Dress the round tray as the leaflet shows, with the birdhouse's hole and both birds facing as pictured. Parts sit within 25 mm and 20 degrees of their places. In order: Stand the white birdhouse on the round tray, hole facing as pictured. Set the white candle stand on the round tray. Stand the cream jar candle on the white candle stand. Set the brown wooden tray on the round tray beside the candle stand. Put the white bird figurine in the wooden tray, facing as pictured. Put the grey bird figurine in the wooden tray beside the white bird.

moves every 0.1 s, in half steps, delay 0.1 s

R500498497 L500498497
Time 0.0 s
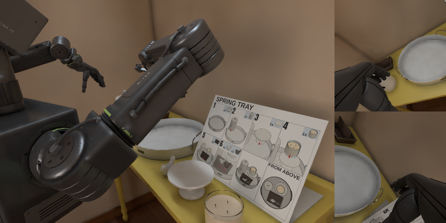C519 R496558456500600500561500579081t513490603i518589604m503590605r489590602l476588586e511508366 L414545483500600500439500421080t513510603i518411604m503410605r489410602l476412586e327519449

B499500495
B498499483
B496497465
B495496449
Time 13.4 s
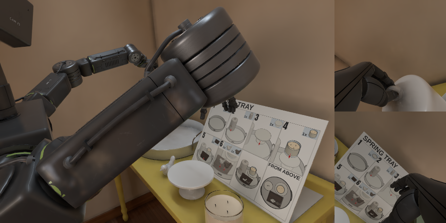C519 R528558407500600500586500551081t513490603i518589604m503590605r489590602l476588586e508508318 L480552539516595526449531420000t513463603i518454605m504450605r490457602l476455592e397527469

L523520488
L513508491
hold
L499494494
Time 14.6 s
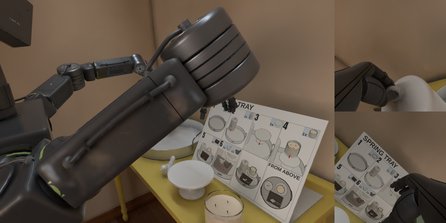C519 R528558407500600500586500551081t513490603i518589604m503590605r489590602l476588586e508508318 L482563539516595527451531418000t513463603i518454605m504450605r490457602l476455592e398529469

L498536498
L498526498
L498512498
L498506496t500489495i499505498m500504498
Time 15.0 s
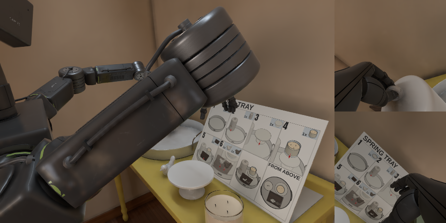C519 R528558407500600500586500551081t513490603i518589604m503590605r489590602l476588586e508508318 L482570539516595527451531418000t513463603i518454605m504450605r490457602l476455592e397532470

Lt500496499i500502500m500501500
Lt500501500i500499500m500499500r500499500
Lt500502500i500499500r500498500l500498500
Lt500502500i500498500m500498500r500497500l500497500
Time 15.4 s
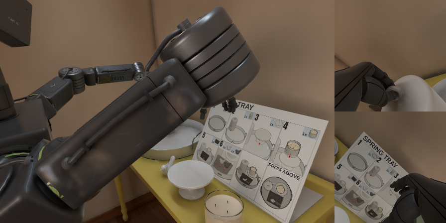C519 R528558407500600500586500551081t513490603i518589604m503590605r489590602l476588586e508508318 L482571539516595527451531418001t513465604i518453605m504449605r490456602l476454592e398533470

Lt499502500i500497500m500497500r500497500l500496500
Lt499507500i500494500m500494500r500493500l499493500
Lt498516500i500488500m500489500r500488500l501489500
Lt498518500m500492500l499488500
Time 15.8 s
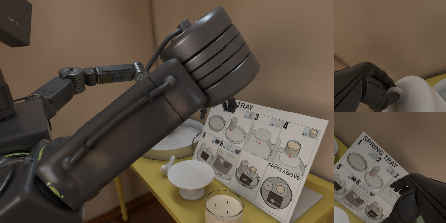C519 R528558407500600500586500551081t513490603i518589604m503590605r489590602l476588586e508508318 L482571539516595527451531418014t514472604i518447605m504443605r490449602l476447592e398533470

Lt498516500m500496500r500491500l500492500
Lt500505500r500494500l501494499
Lt501499501
Ll501498500
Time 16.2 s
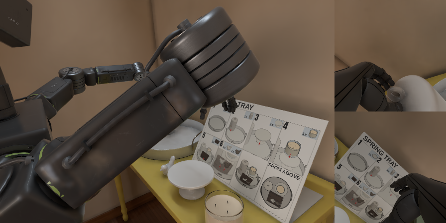C519 R528558407500600500586500551081t513490603i518589604m503590605r489590602l476588586e508508318 L482571539516595527451531418033t512485604i518440605m504439605r489439602l477438592e398533470

hold
Lt500499500
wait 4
L498498498
hold
hold
hold
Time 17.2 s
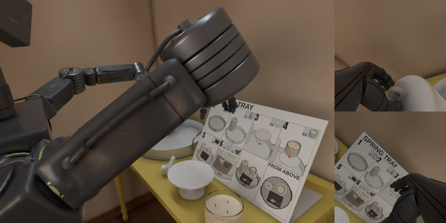C519 R528558407500600500586500551081t513490603i518589604m503590605r489590602l476588586e508508318 L482571540516595527451531418030t513482605i518440605m504439605r489439602l477437592e398533470

L497478494
L497460492
L495448490e502478496
L495452490
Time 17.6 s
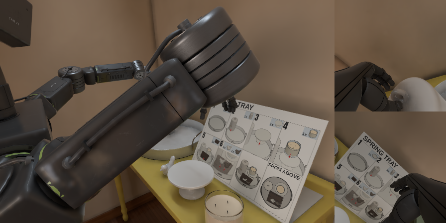C519 R528558407500600500586500551081t513490603i518589604m503590605r489590602l476588586e508508318 L482567539516595526451531418030t513482605i518440605m504439605r489439602l477437592e397532470

L495464492
hold
hold
hold
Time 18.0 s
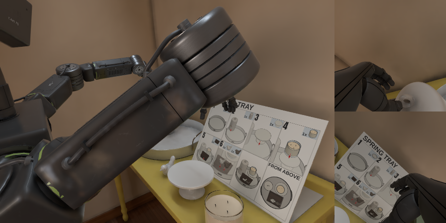C519 R528558407500600500586500551081t513490603i518589604m503590605r489590602l476588586e508508318 L481562539516595527451531418030t513482605i518440605m504439605r489439602l477437592e397530470

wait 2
R500496496 L500494496
R500486496e500488504 L500484496e506486499
R500470496e500472504 L500470496e506472499
R498452496e500456504 L500452496e506456499
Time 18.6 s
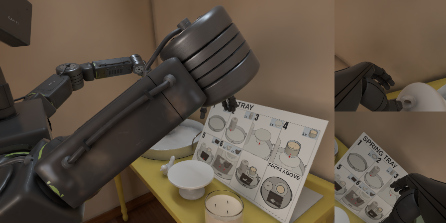C519 R528556407500600500586500551081t513490603i518589604m503590605r489590602l476588586e508506318 L481560539516595527451531418030t513482605i518440605m504439605r489439602l477437592e397528470

R498438496e500448504 L498438496e506448499
R498432496e498444504 L498432496e506442499
R500436498e500446504 L498434496e506444499
R500442498e500448504 L500440496e506444499
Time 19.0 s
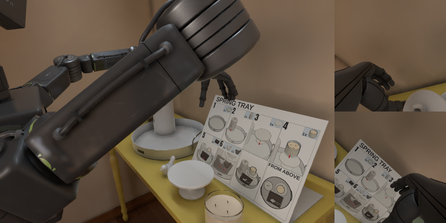C519 R528546407500600500586500551081t513490603i518589604m503590605r489590602l476588586e508497318 L481550539516595527451531418030t513482605i518440605m504439605r489439602l477437592e397519469

R500444498e500448504 L500442496e506446499
R500446496e500448502 L500444496e506446499
R500446496e500448502 L500446496e506448499
R500448496e500450502 L498446496e506448499
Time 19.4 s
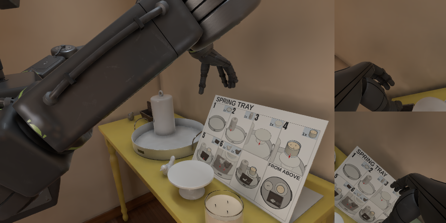C519 R528538407500600500586500551081t513490603i518589604m503590605r489590602l476588586e508490318 L481542539516595527451531418030t513482605i518440605m504439605r489439602l477437592e397512469

R500448496e500452504 L498448496e506450499
R500450496e502454504 L498450496e506452499
R498454496e502454504 L500452496e506454501
R498462496e504456504 L500460496e506456501
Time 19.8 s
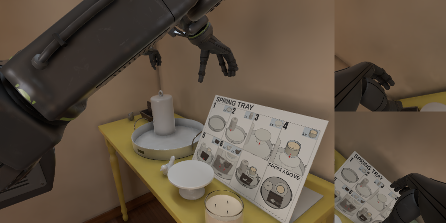C519 R528528407500600500586500551081t513490603i518589604m503590605r489590602l476588586e508480318 L481533539516595527451531418030t513482605i518440605m504439605r489439602l477437592e397501469

R498476496e502470504 L500474496e506470501
hold
hold
R500498498
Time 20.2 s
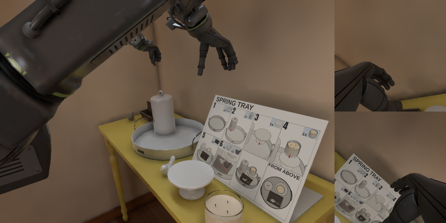C519 R528526407500600500586500551081t513490603i518589604m503590605r489590602l476588586e508476318 L481530539516595526451531418030t513482605i518440605m504439605r489439602l477437592e397497470

hold
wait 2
E495503
E475514
E443532
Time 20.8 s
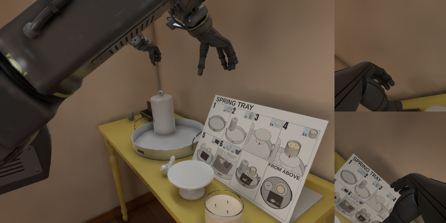C519 R528526407500600500586500551081t513490603i518589604m503590605r489590602l476588586e508476318 L481530539516595527451531418030t513482605i518440605m504439605r489439602l477437592e397497470

E409552
E383567
E373573
E381568
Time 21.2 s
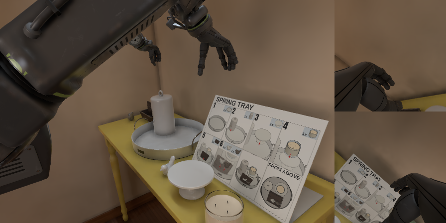C519 R528526407500600500586500551081t513490603i518589604m503590605r489590602l476588586e508476318 L481530539516595527451531418030t513482605i518440605m504439605r489439602l477437592e397497470

E406554
E442533
hold
hold
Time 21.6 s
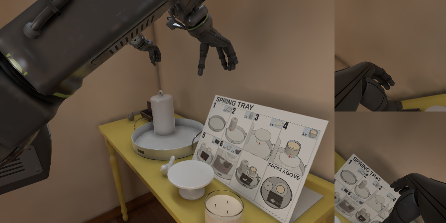C519 R528526407500600500586500551081t513490603i518589604m503590605r489590602l476588586e508476318 L481530539516595527451531418030t513482605i518440605m504439605r489439602l477437592e397497470

hold
hold
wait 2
L498504483494496498500t500501500i500499501r500499500l500499500
L497514469487494497500
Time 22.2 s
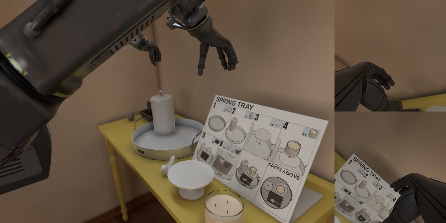C519 R528526407500600500586500551081t513490603i518589604m503590605r489590602l476588586e508476318 L481530539516595526451531418030t513482605i518440605m504439605r489439602l477437592e397497470

L495526446477488494500i500499500
L494536430468484492500
L492544415462480489500
L492548410458478488500
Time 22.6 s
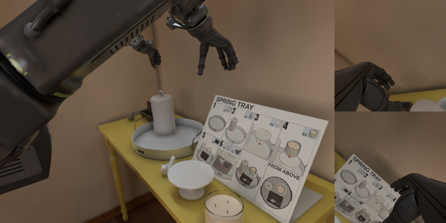C519 R528526407500600500586500551081t513490603i518589604m503590605r489590602l476588586e508476318 L481535530518597515458521412032t513483605i518439605m504439605r489438602l477436592e393499470

L493550408455478488500
L493552408455478488500e483506502
L492552407455478488500
L492552407455478488500
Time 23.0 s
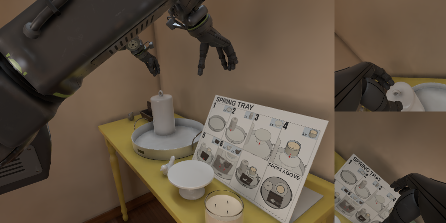C519 R528526407500600500586500551081t513490603i518589604m503590605r489590602l476588586e508476318 L480544515525597494471501404032t513483605i518438605m504439605r489438602l477436592e389500471

L492552407455478488500
L492554407455478488500
L492554407455478488500
L489554407455478488500
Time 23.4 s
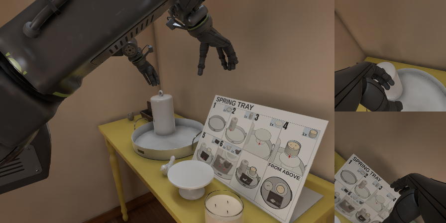C519 R528526407500600500586500551081t513490603i518589604m503590605r489590602l476588586e508476318 L479553499534590474483479404032t513483605i518438605m504439605r489438602l477436592e385504471

L492554407455478488500
L492556407455478488500
L493556408455478488500
L492558410455478488500
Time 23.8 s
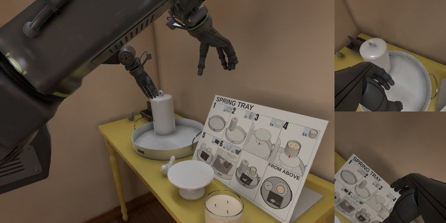C519 R528526407500600500586500551081t513490603i518589604m503590605r489590602l476588586e508476318 L478560486543581459491458409032t513483605i518438605m504439605r489438602l477436592e382507471

L495560410455478488500e492520501
L493562411455478488500e494518501
L496564411455478488500
L495566412456478487500
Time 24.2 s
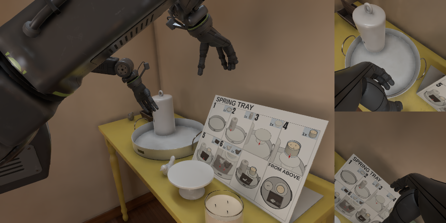C519 R528526407500600500586500551081t513490603i518589604m503590605r489590602l476588586e508476318 L478571469555563445499435424032t513483605i518438605m504439605r489438602l477436592e379511471

L497568414456478487500
L497568414456478487500
L498570415455478488500
L500570416455476488500
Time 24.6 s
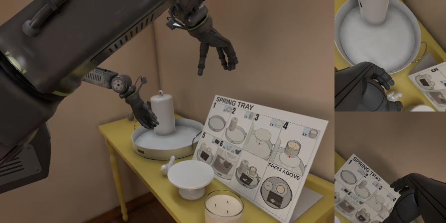C519 R528526407500600500586500551081t513490603i518589604m503590605r489590602l476588586e508476318 L478582455567544440503418443032t513483605i518438605m504439605r489438602l477436592e380516471

L501572415458478488500
L501572415458478488500
L499572413458478488500e522568495
L501572412456478487500e512588489
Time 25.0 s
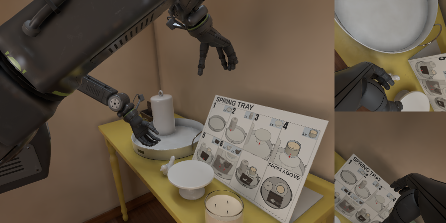C519 R528526407500600500586500551081t513490603i518589604m503590605r489590602l476588586e508476318 L479594441577524441503406466032t513483605i518438605m504439605r489438602l477436592e384523471

L499570413458478488500e498606480
L500566419461480488500e486616470
L497554435468484492500e479604466
L497540453477488494500
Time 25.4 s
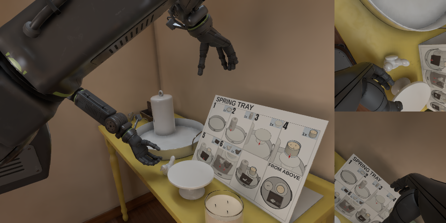C519 R528526407500600500586500551081t513490603i518589604m503590605r489590602l476588586e508476318 L479605428585504447499401490032t513483605i518438605m504439605r489438602l477436592e382541468

L498522475488492495500
hold
L499502494498498499500
hold
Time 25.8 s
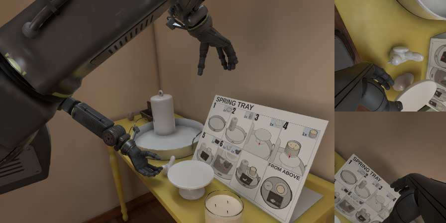C519 R528526407500600500586500551081t513490603i518589604m503590605r489590602l476588586e508476318 L479608424587498450497400498032t513483605i518438605m504439605r489438602l477436592e380547465

hold
hold
hold
L512506489
L525512482e516536484
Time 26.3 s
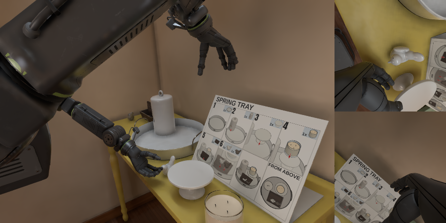C519 R528526407500600500586500551081t513490603i518589604m503590605r489590602l476588586e508476318 L479609423587498451497400498032t513483605i518438605m504439605r489438602l477436592e381547465

L544516472e523556475
L555512468e528566466
L561506465e534566463
L559502463e534560463
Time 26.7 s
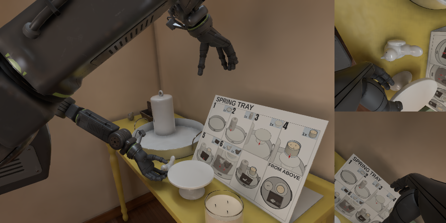C519 R528526407500600500586500551081t513490603i518589604m503590605r489590602l476588586e508476318 L488611419587498450497400498032t513483605i518438605m504439605r489438602l477436592e385557460

L551500467e529554465
L540500474e523546467
L524500484
hold
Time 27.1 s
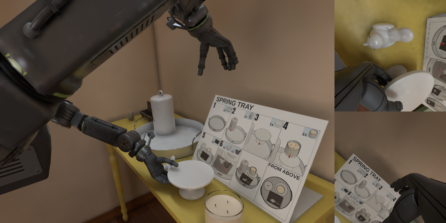C519 R528526407500600500586500551081t513490603i518589604m503590605r489590602l476588586e508476318 L495611415587498451497400498032t513483605i518438605m504439605r489438602l477436592e388563456

hold
Lt500496500i500502500m500503500r500503500l500502500
Lt500494500i500504500m500505500r500506500l500504500
Lt500494500i500504500m500505500
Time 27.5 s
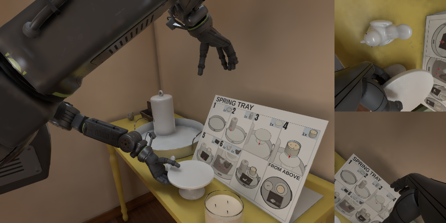C519 R528526407500600500586500551081t513490603i518589604m503590605r489590602l476588586e508476318 L496611414587498451497400498027t513480605i518440605m504441606r489440602l477438592e389565454

Lt500494500i500504500m500506500r500506500l500504500
Lt500495500i500504500m500506500r500506500l500505500
Lt500495500i500504500m500506500r500506500l500505500
Lt500495500i500504500m500506500r500506500l500505500
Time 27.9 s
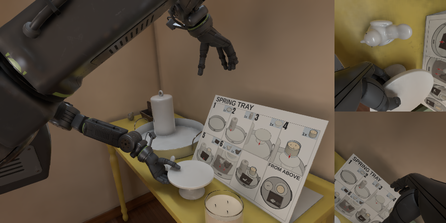C519 R528526407500600500586500551081t513490603i518589604m503590605r489590602l476588586e508476318 L496611414587498451497400498015t513474605i518445605m504447606r489448602l477443592e389565454

Lt500495499i500504500m500501499r500506500l500506500
Lt500495500i500505500m500500499r500506500l500506500
Lt500499500i500505500l500506500
Lt501487495i499506498m500506498r500504498
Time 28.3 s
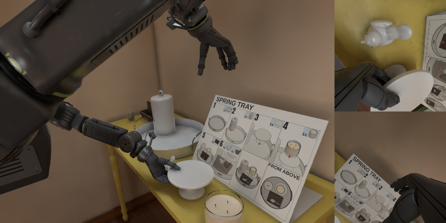C519 R528526407500600500586500551081t513490603i518589604m503590605r489590602l476588586e508476318 L496611414587498451497400498011t513472605i518448606m504448605r489452603l477449592e389565454

Lt503473487i499512495m500509497
L500496497t505463478i499518491m500512495r501504498
L500486497t505465480r501507497e497504497
L500472497m501513494l500501500e491508492
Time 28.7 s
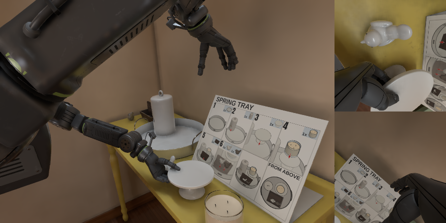C519 R528526407500600500586500551081t513490603i518589604m503590605r489590602l476588586e508476318 L496611414587499451497400498007t513469604i518450605m502449605r489452603l476452592e389565454

L500450497r501507497e485510490
L500434497i499519492e482512487
L500426497e483512489
L500428497e488512490
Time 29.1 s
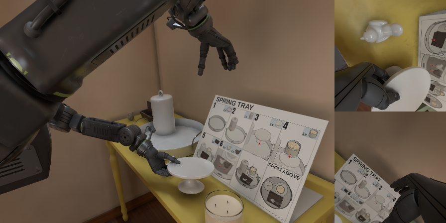C519 R528526407500600500586500551081t513490603i518589604m503590605r489590602l476588586e508476318 L496602414587499451498400498006t515469604i523450605m503450605r489454602l476453592e386567452

L500440497e492508491
L500454497e495508493
L497472497
hold
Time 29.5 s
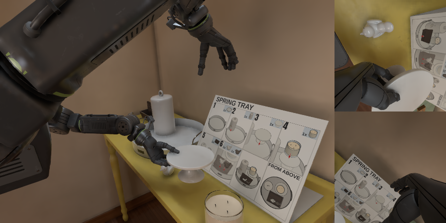C519 R528526407500600500586500551081t513490603i518589604m503590605r489590602l476588586e508476318 L496594414587499451498400498006t515469604i525451605m503451605r489453602l476453592e384568451

hold
Lt502466480i492518491
L500498497
hold
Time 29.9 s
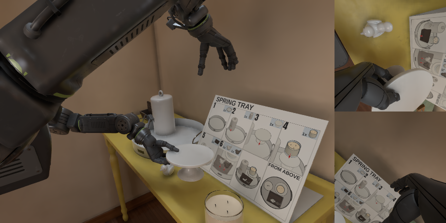C519 R528526407500600500586500551081t513490603i518589604m503590605r489590602l476588586e508476318 L496594414587499451497400498006t514468604i519449605m503451605r489454602l476453592e384568451

L499494504
L497488516501496498500e494506492
L495482535501492498500t502467480i500519491m501512494r501503499e487504494
L493476552501488498500
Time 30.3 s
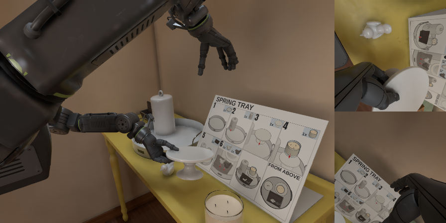C519 R528526407500600500586500551081t513490603i518589604m503590605r489590602l476588586e508476318 L496593416587499452497400497006t514468604i517449605m503451605r489456601l476453592e384568451

L492468572501486498500
L491460589501482498500t501468481i504518492m502512494
L491454602501478498500
L490450612501476498500t500469482i502520492
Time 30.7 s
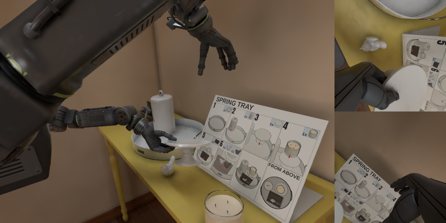C519 R528526407500600500586500551081t513490603i518589604m503590605r489590602l476588586e508476318 L495587431592500461498400496005t515468604i519449605m503451605r490455602l476453592e379564454

L489448616501476498500
L489448619501476498500
L490452622501474498500
L493462624503472497500t500467481m501511495r500506497e489464519
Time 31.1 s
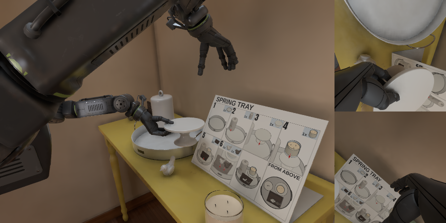C519 R528526407500600500586500551081t513490603i518589604m503590605r489590602l476588586e508476318 L493579451596500474499400495005t514469604i521450605m503452604r490453603l476453592e376557459

L495478624503472497500
L500498625503472497500
L505520622501472498500
L509542617501472498500
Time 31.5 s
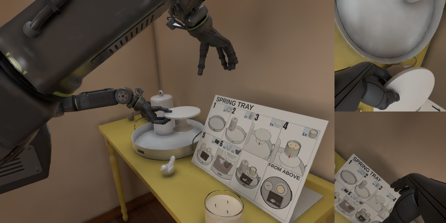C519 R528526407500600500586500551081t513490603i518589604m503590605r489590602l476588586e508476318 L493578473599499489499400494005t514469604i522451605m505451605r489453602l476453592e376554460

L513560610501472498500
L515574601504472498500
L515578594504474498500i495519491
L516578584503476500500
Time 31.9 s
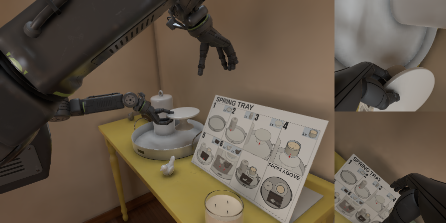C519 R528526407500600500586500551081t513490603i518589604m503590605r489590602l476588586e508476318 L495589492600499504499400493005t514469604i521450605m505451605r489454602l476453592e383559458

L515570575503478500500
L514560561503482500500i499518492
L510546547503484500500
L507534532
